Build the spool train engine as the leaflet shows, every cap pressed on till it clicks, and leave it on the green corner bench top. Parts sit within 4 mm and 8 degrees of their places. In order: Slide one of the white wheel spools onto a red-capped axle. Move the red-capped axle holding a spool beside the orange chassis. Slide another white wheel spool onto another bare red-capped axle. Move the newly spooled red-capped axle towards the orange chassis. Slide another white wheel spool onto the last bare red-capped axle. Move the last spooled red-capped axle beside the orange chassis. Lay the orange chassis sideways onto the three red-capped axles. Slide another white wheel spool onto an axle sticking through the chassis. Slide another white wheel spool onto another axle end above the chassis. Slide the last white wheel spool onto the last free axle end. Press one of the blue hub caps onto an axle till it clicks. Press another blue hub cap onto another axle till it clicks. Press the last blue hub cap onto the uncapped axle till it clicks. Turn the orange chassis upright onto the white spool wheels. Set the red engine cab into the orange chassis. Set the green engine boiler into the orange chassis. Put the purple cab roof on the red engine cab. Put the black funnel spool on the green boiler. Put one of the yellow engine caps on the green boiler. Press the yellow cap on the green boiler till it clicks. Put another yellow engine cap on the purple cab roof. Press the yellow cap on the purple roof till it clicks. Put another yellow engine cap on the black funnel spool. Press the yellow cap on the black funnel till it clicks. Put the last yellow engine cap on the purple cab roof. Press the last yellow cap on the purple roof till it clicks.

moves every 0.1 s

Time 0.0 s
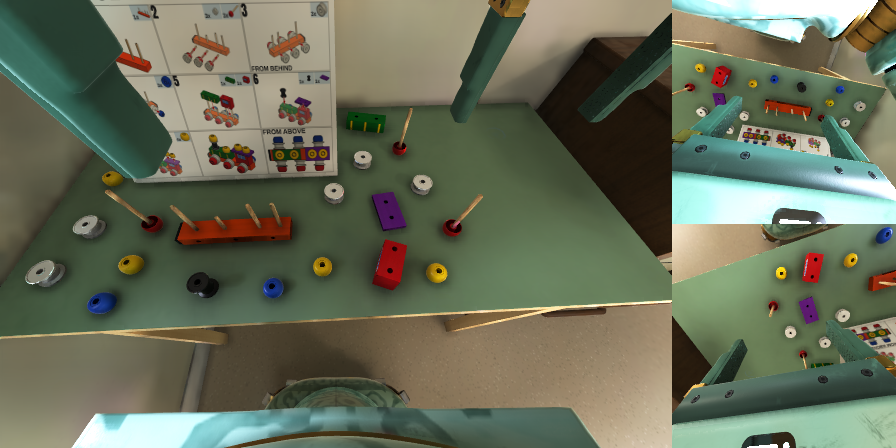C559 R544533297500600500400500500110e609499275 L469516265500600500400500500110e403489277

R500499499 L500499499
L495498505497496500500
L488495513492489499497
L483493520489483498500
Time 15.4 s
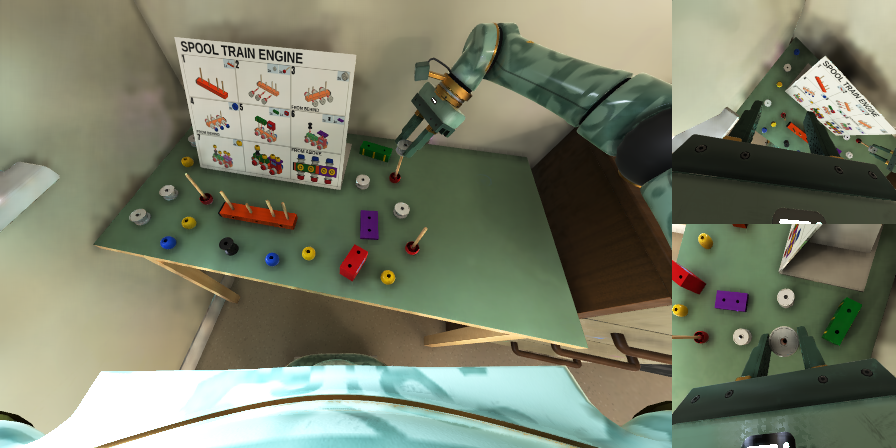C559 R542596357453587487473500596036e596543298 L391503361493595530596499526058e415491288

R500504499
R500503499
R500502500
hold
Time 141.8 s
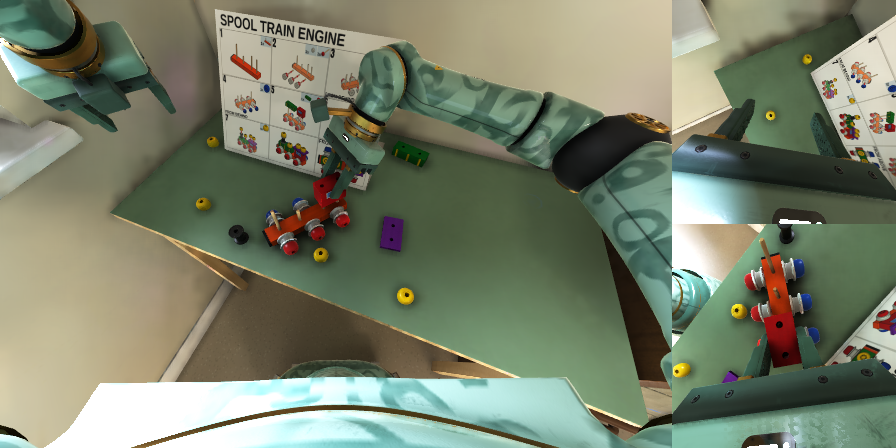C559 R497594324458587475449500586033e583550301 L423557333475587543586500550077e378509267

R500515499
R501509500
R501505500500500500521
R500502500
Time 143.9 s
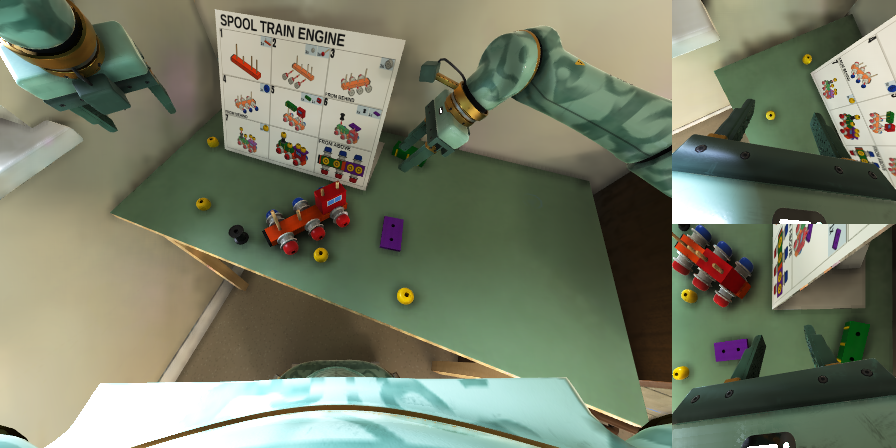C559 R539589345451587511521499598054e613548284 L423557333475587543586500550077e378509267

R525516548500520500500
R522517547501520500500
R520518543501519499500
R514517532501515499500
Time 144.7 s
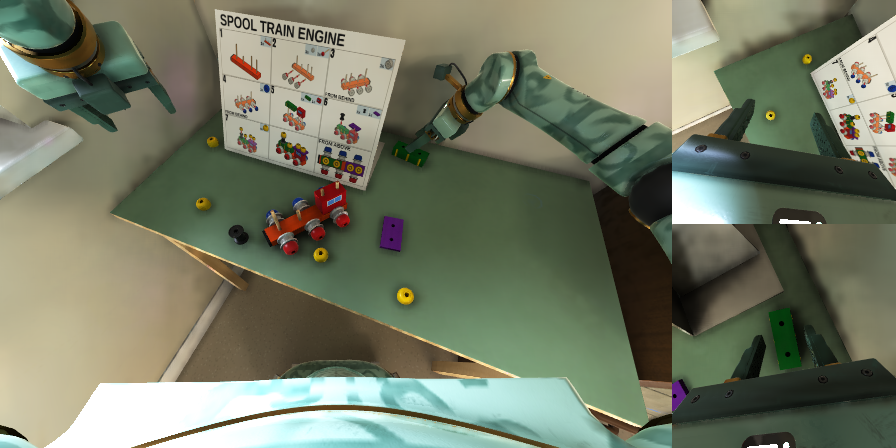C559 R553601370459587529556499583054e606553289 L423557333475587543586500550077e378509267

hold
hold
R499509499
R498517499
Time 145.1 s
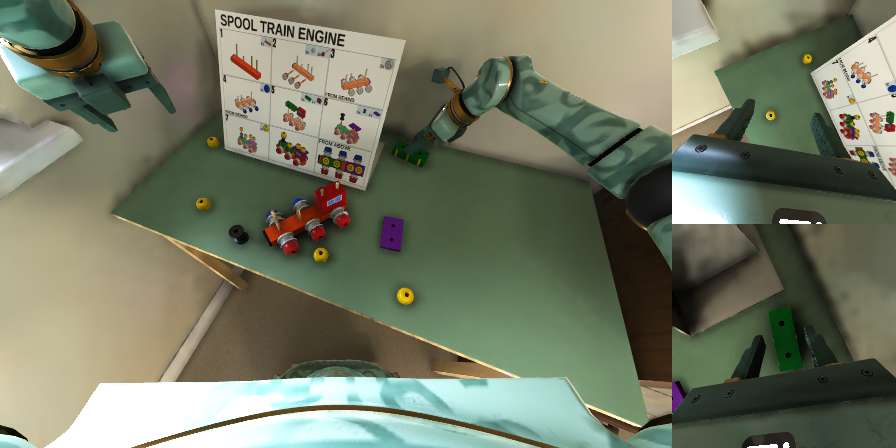C559 R552604370459587529556499583054e606554289 L423557333475587543586500550077e378509267

R498516499
R499510500
R499506500
R500503499
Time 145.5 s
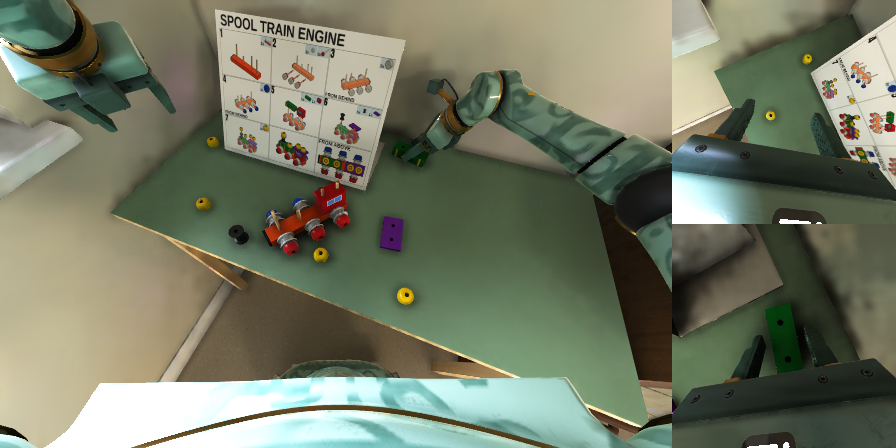C559 R552609370459587529556499583054e605557289 L423557333475587543586500550077e378509267

R500502499
hold
hold
R500499500500500500460
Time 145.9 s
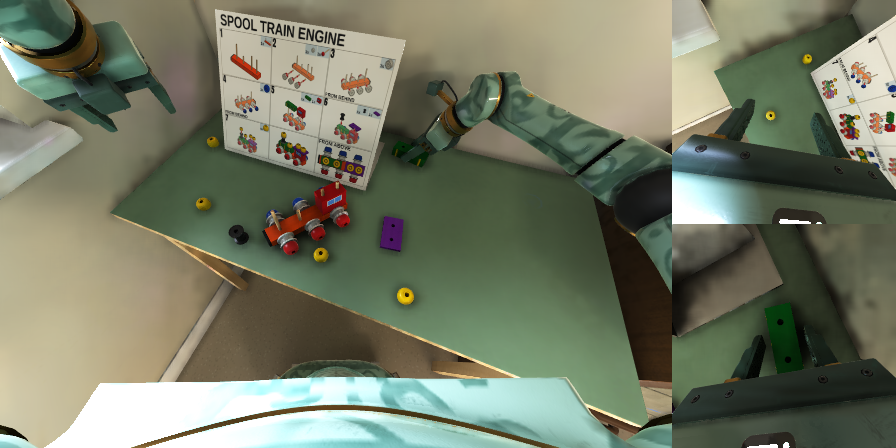C559 R552609370459587529556499583054e605557289 L423557333475587543586500550077e378509267

R500499500500500500460
R500499499500500500460
R500499499500500500490
R500499499500500500490
R500499500500500500490
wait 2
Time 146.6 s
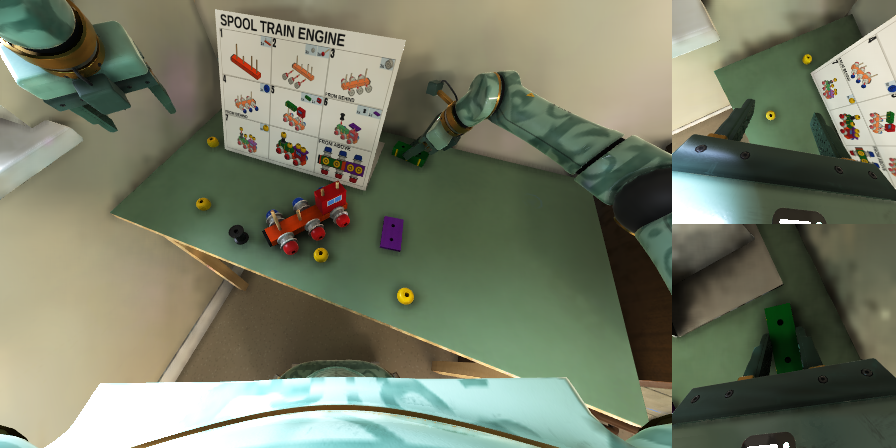C559 R552609370459587529556499583033e604557289 L423557333475587543586500550077e378509267

hold
hold
R499488486500498500500
R496477471500494500500
R494476457500489500500
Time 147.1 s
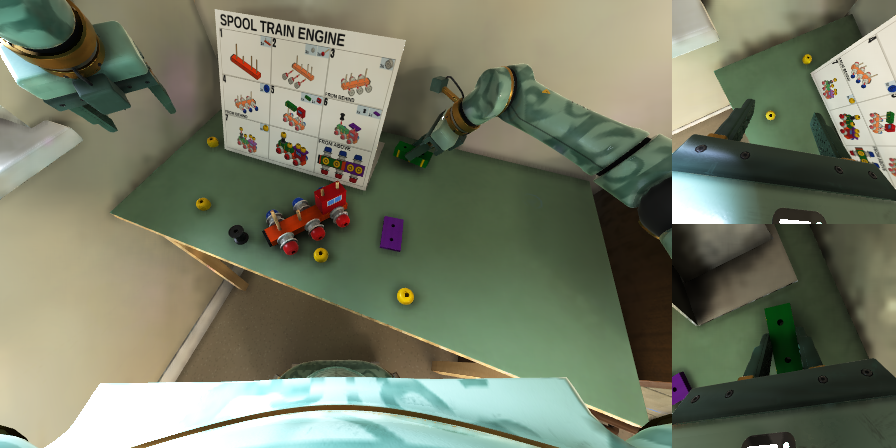C559 R550603362458587527551498586033e609555286 L423557333475587543586500550077e378509267

R493482448499485500500
R492486443499482500500
R492488442499482500500
R491488442499482500500
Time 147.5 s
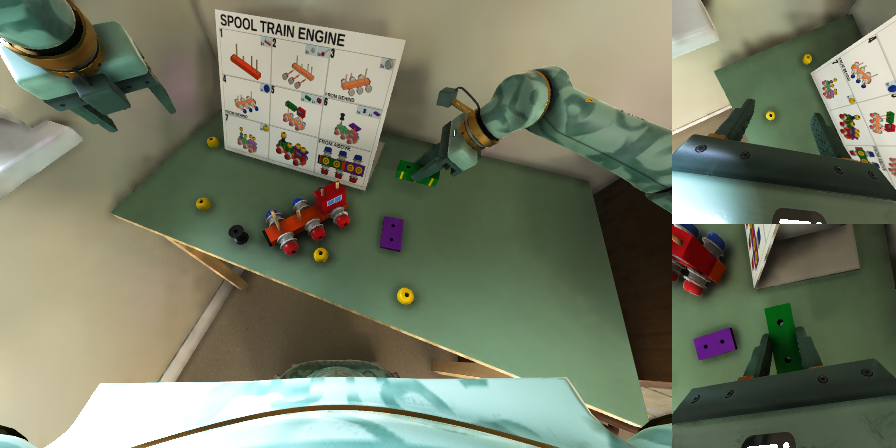C559 R547597338453587515529499596033e620552277 L423557333475587543586500550077e378509267

R489488443499482500500
R482488446499482500500
R474487450499482500500
R463487460499482500500
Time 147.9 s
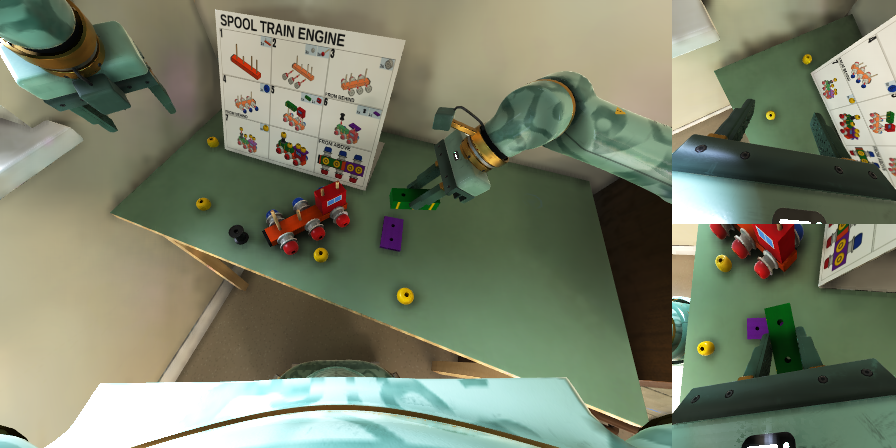C559 R538592317451587502503499600033e623550272 L423557333475587543586500550077e378509267

R454487472500482500500
R448487482500482500500
R447487488500482500500
R447488491500483500500
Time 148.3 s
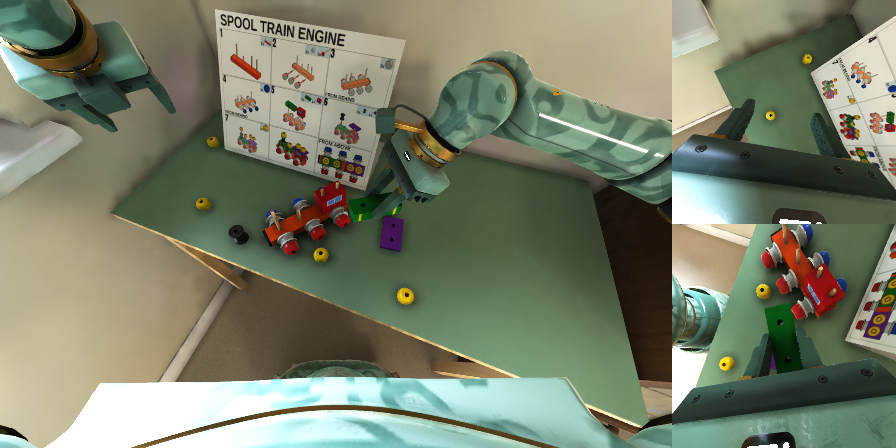C559 R515587309453587489476499597033e610550287 L423557333475587543586500550077e378509267

R447489492500483501500
R448489493500483501500
R452489493500485500500
R462491495500489500500
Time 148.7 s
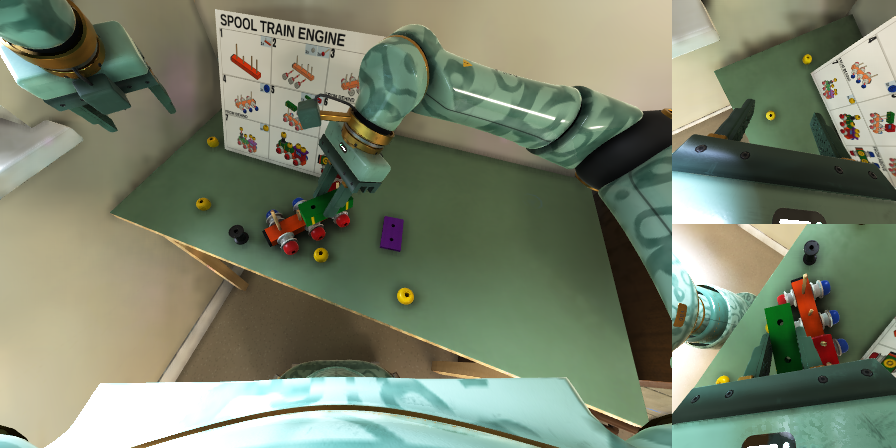C559 R493583307457587477453500588033e588547300 L423557333475587543586500550077e378509267

R474493496500492501500
R487496498500496501500
hold
hold
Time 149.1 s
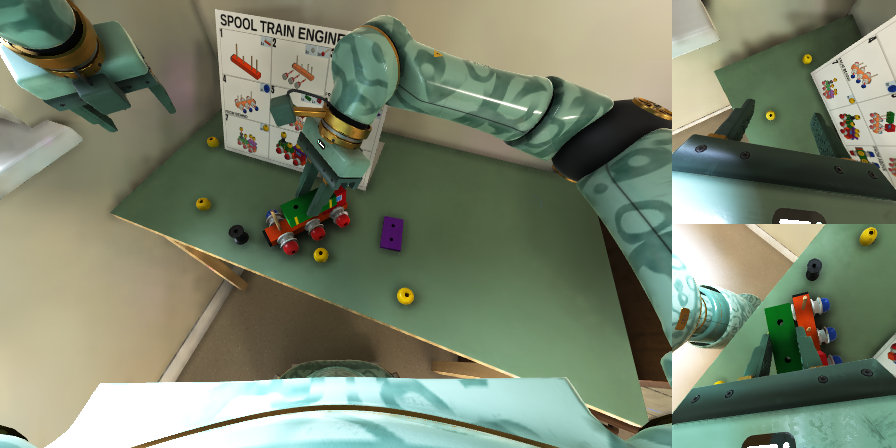C559 R488581306458587475449500586033e580545303 L423557333475587543586500550077e378509267

hold
R490500503
R479501506
R474501508
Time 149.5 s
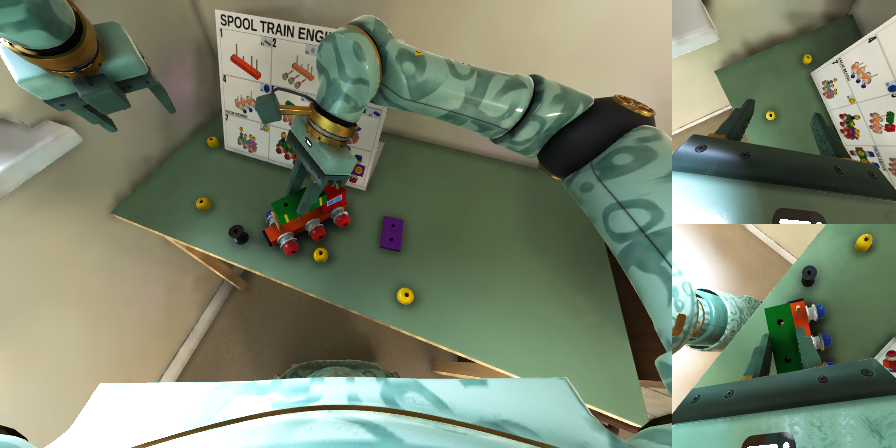C559 R482582308458587475449500586033e576545304 L423557333475587543586500550077e378509267

R476500508
R482502506
R488504504
R495505502
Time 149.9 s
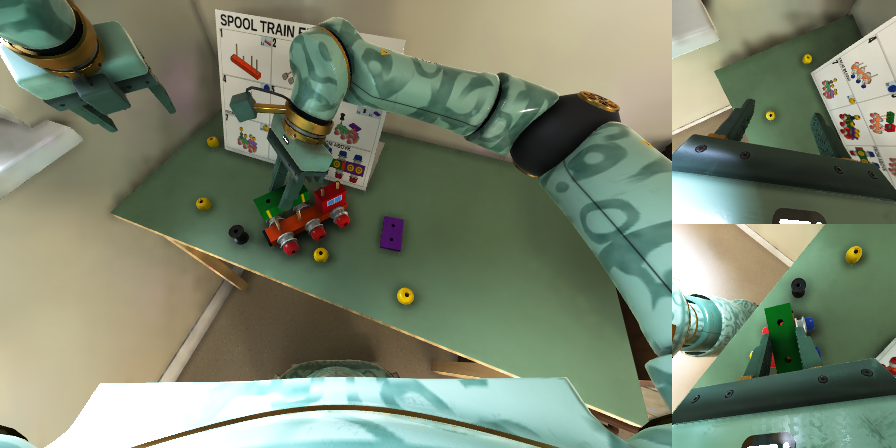C559 R475583311458587475449500586033e567545305 L423557333475587543586500550077e378509267

R499504500
R501504499
R501503499
R500502500
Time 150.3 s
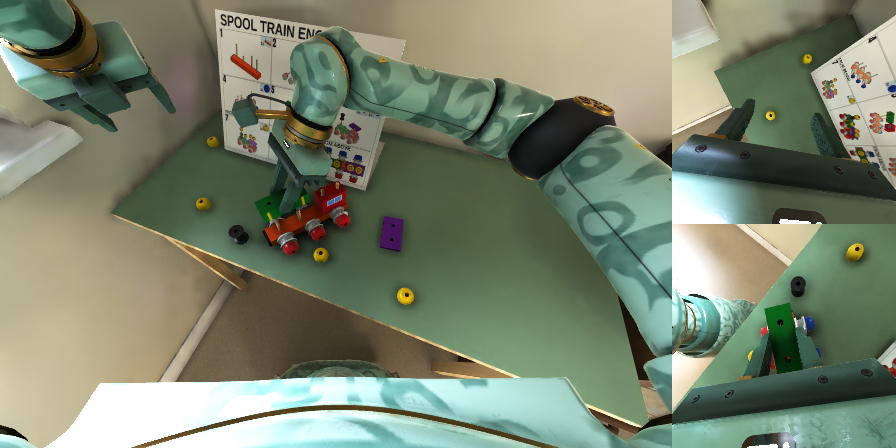C559 R475585311458587475449500586033e567546305 L423557333475587543586500550077e378509267

hold
hold
hold
R500508499
